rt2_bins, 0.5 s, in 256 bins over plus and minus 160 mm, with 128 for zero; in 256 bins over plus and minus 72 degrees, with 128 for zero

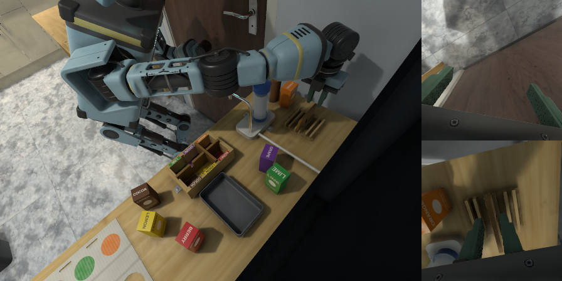R 707 -265 883, 1 0 -100, 68 -73 0, 24. L 319 252 631, 0 0 -100, 0 100 0, 110. Base. Camera 412 -752 1399, -11 58 -81, 99 -3 -15

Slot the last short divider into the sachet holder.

0 128 128 88 128 128 128 199 128 128 128 128 128 128 0 128 128 128
